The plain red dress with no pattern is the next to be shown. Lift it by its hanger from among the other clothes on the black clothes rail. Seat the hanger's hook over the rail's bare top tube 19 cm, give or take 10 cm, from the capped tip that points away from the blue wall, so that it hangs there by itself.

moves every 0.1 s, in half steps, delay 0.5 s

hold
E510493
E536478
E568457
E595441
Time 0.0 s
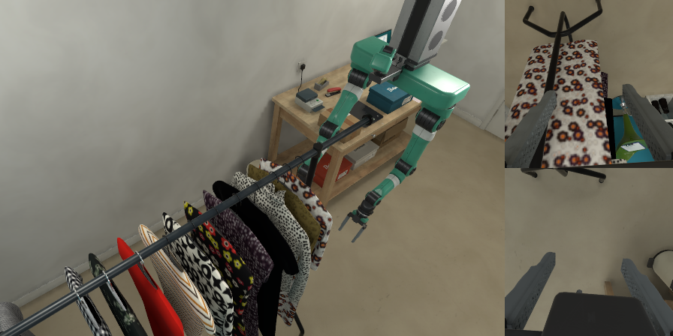C546 R591897572500600500438500578080e619793606 L649896517462588470562500422080e715815569

E601436
E585447
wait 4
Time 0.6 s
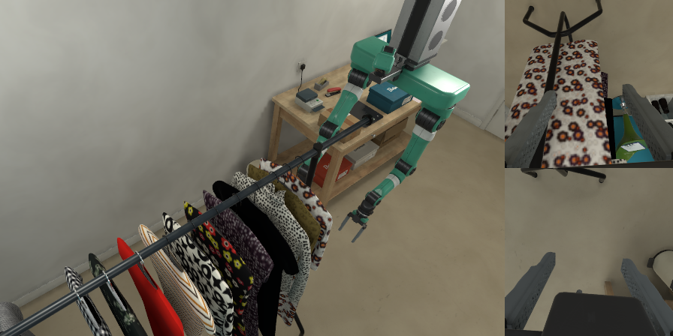C546 R591897572500600500438500578080e619793606 L649896517462588470562500422080e715815569

hold
hold
hold
B500499500
B502495500
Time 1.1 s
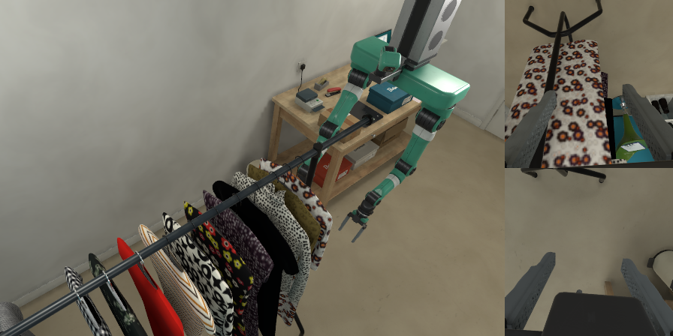C546 R591897572500600500438500578080e619793606 L649896517462588470562500422080e715815569

B505488500
B509479500
B512471500
B515464500
B517457501
B519451501
B522445501
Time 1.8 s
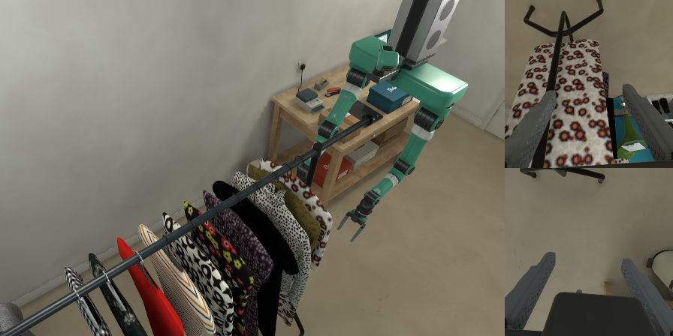C546 R589897573500600500438500578080e617793607 L647896518462588470562500422080e714815570

B524440500
B526436500
B527433500
B528430501
B529428501
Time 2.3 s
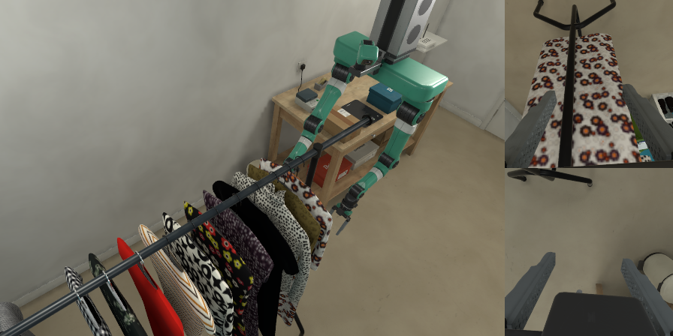C546 R570897584500600500437500578080e600793616 L628896529462588470562500422080e696815580

B530427501
B530427500
B529428500
B528430500
B527433501
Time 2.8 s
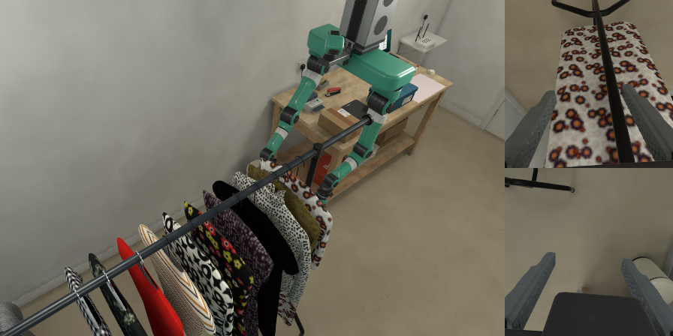C546 R539897601500600500437500578080e570793633 L598896546463588470563500422080e667815597

B526436501
B524441501
B522446500
B520451500
B517457500
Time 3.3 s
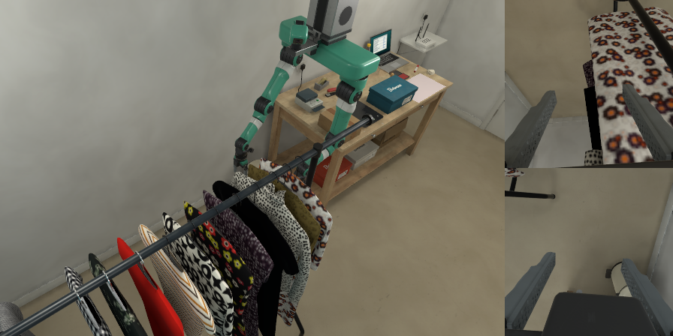C546 R506897620500600500437500578080e536793652 L564896565463588470563500422080e633815616

B514464500
B511472500
B509479500
B505487501
B503494500
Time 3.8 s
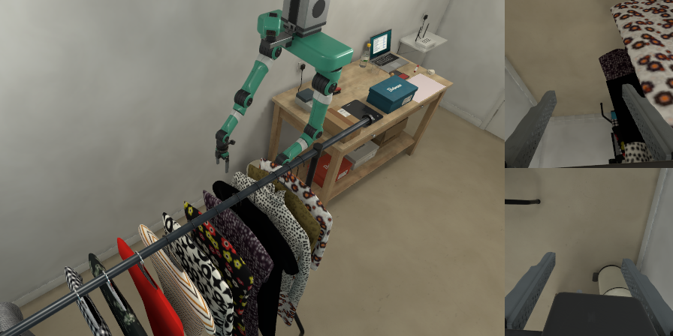C546 R479897634500600500437500578080e509793667 L538896579463588470563500422080e606815631

B504499500
B509500500
B516500500
B524499500
B531498500
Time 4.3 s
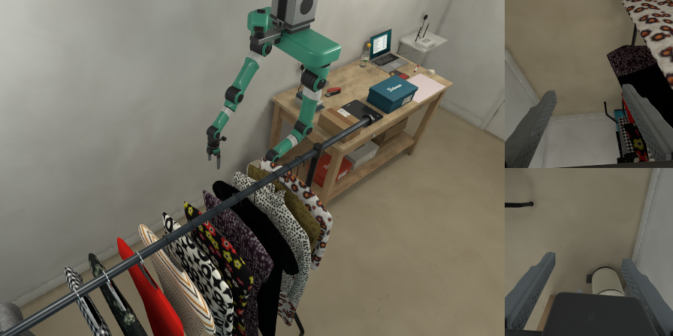C546 R469897640500600500437500578080e496793674 L527896585463588470563500422080e593815638

B537498500
B543498499
B549498499
B554497500
B559497500
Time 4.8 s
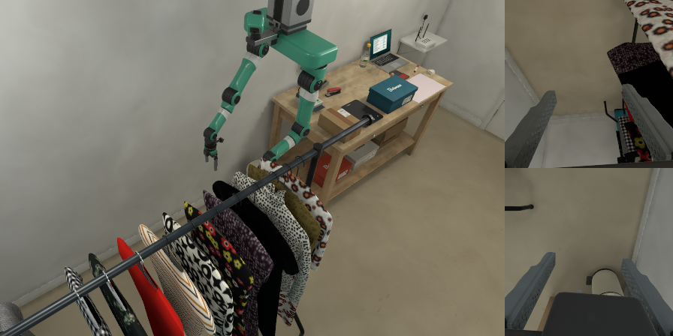C546 R463897636500600500437500578080e492793670 L522896581463588470563500422080e589815635

B563497500
B568497499
B571496499
B574496499
B577496500
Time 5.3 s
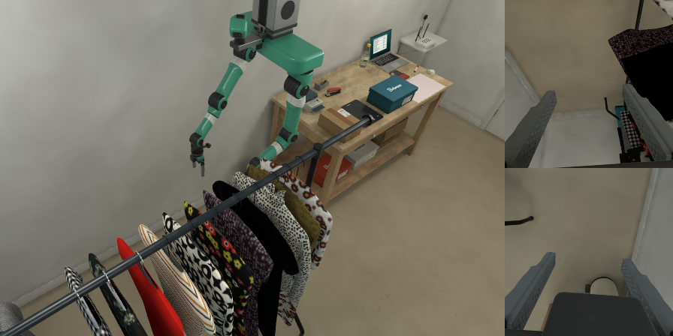C546 R444897622500600500437500578080e474793658 L503896567463588470563500422080e571815622

B579496500
B580496499
B580496499
B580497499
B580497500
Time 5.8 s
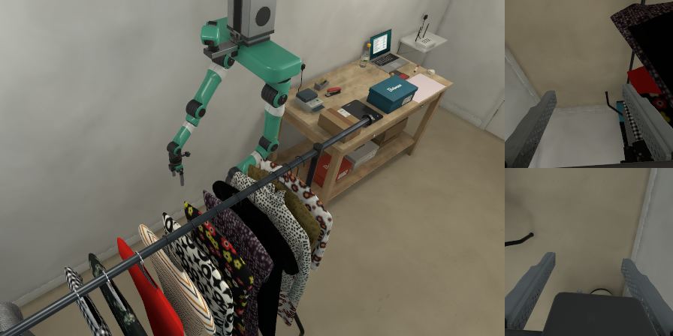C546 R416897602500600500437500578080e447793638 L475896547463588470563500422080e544815602

B579496499
B577496499
B574496499
B571497500
B568497500
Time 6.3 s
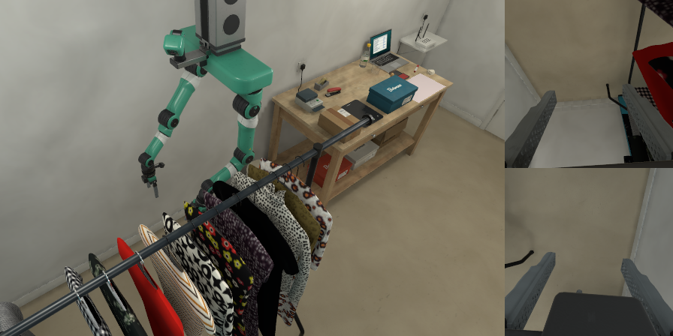C546 R384897579500600500438500578080e415793615 L442896524462588470562500422080e511815579

B564497500
B560497499
B555497499
B549498499
B543498500
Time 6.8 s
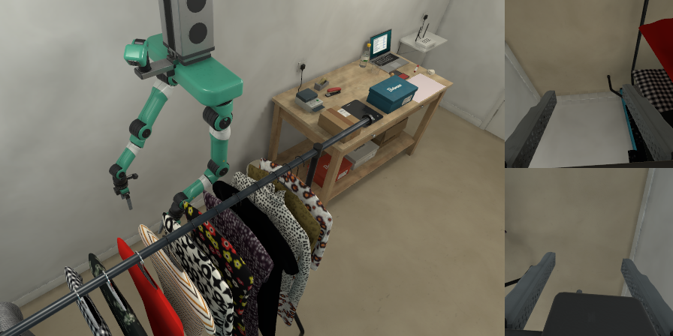C546 R354897557500600500438500578080e384793593 L412896502462588470562500422080e481815556

B537498500
B531498500
B524499500
B518499500
B511500500
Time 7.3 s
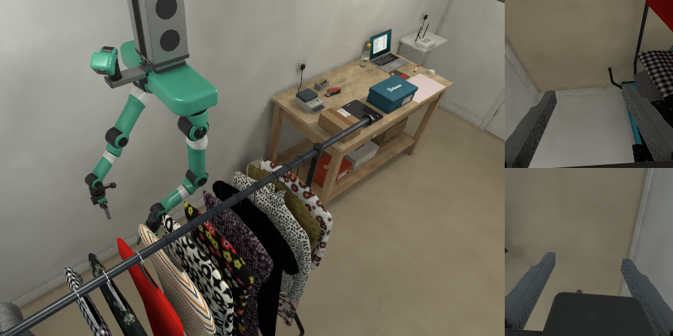C546 R331897541500600500438500578080e361793576 L389896486462588470562500422080e457815539

hold
hold
hold
hold
hold
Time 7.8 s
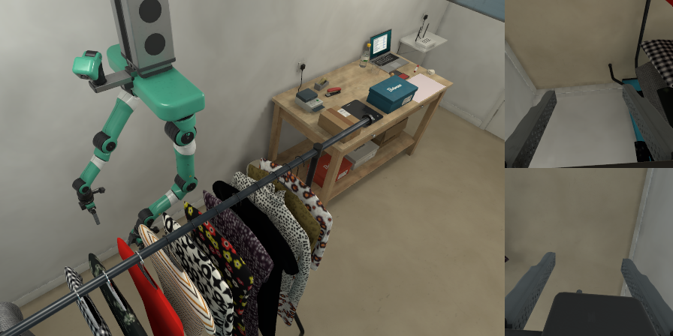C546 R321897533500600500438500578080e349793567 L379896478462588470562500422080e445815531

L493480495501498510500
L486458488502494520500
L475424479505490538500
L469398474506486550500
L462370470503482562500
L458352469502478568500
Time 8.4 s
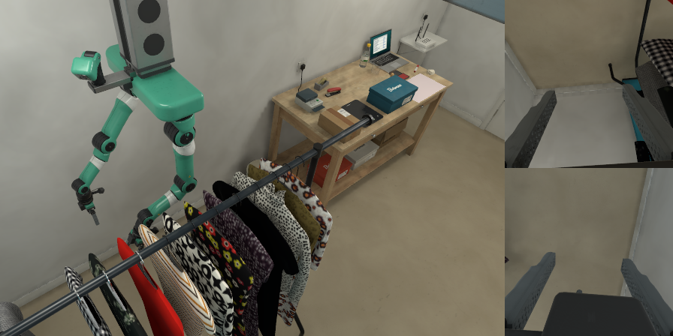C546 R320897533500600500438500578080e348793567 L379896478462588470562500422080e444815530

L458340467500474570500
L459334465501472572500
L463330462501472572500
L467330462501472572500
L471330459501472572500
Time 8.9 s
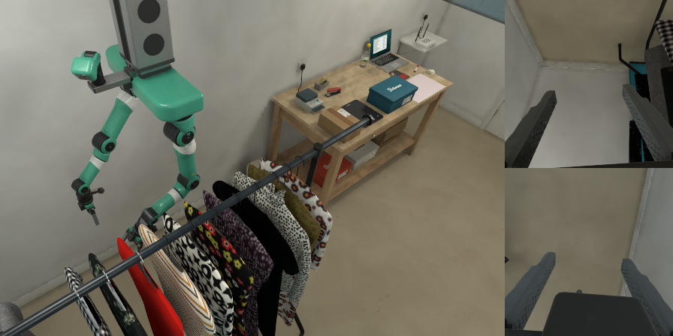C546 R320897533500600500438500578080e348793567 L374882474444577469565518426080e448815534

L475330457501470572500
L480330454501472572500
L482330454499472573500
L486330453497474575500
L490330453497476575500
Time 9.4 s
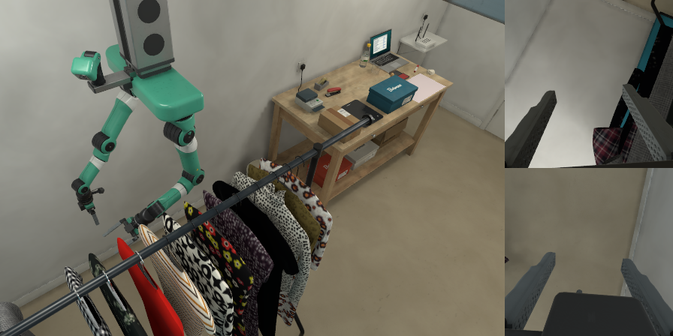C546 R320897533500600500438500578080e348793566 L366850467421544457561549439080e453814541

L495330454497478575500
L501330456495478575500
L505330457495478575500
L513330458493478577500
L519332459493480579500
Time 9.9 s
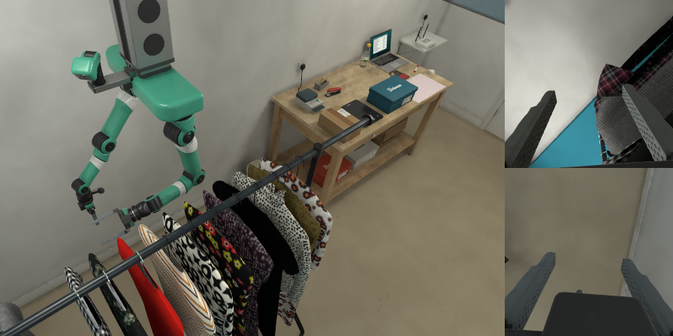C546 R320897533500600500438500578080e348793566 L362816458419504441541575449080e453814540

L527336460493480579500
L535344459495478579500
L541354459499478579500
L549368456504476580500
L555380453506476580500
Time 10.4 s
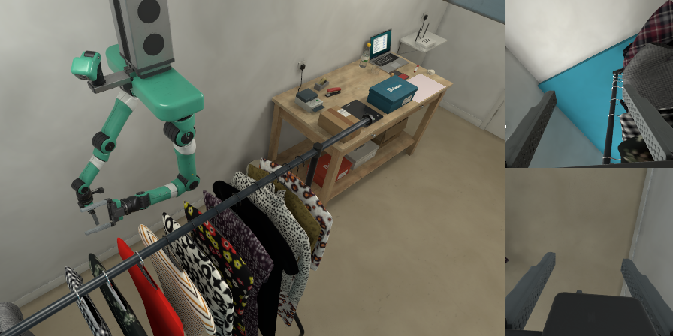C546 R320897533500600500438500578080e348793566 L363783449438465430507586450080e446815532

L561394450510476579500
L566406448514478579500
L572422445517480576500
L576438443521480576500
L580454442523480576500
